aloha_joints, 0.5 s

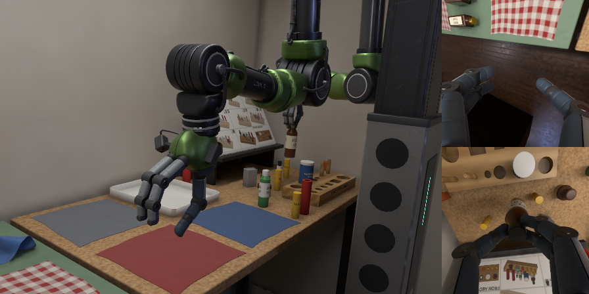R joints 21 -12 118 -38 -91 -113, 355 -398 1049, 1 0 -100, 6 100 0, 13, tips 0 -16 145, 12 16 146, -12 14 146. L joints 88 -16 115 0 -107 0, 94 552 1002, 2 52 -86, -3 -86 -52, 60, tips 0 39 145, 12 -38 146, -12 -38 146. Torso joints 845. Base. Camera -294 959 1226, 58 -80 -19, -80 -60 6
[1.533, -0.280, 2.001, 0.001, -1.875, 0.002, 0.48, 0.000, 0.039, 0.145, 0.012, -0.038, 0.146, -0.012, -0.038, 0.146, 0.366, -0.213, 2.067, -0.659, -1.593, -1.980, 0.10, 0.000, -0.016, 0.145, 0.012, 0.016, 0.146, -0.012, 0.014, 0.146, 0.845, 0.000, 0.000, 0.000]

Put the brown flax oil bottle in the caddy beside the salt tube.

[1.534, -0.280, 2.001, 0.002, -1.875, 0.001, 0.48, 0.000, 0.040, 0.145, 0.012, -0.038, 0.146, -0.012, -0.038, 0.146, 0.126, -0.369, 2.176, -0.698, -1.702, -1.785, 0.00, 0.000, -0.001, 0.139, 0.012, 0.004, 0.142, -0.012, 0.002, 0.141, 0.845, 0.000, 0.000, 0.000]
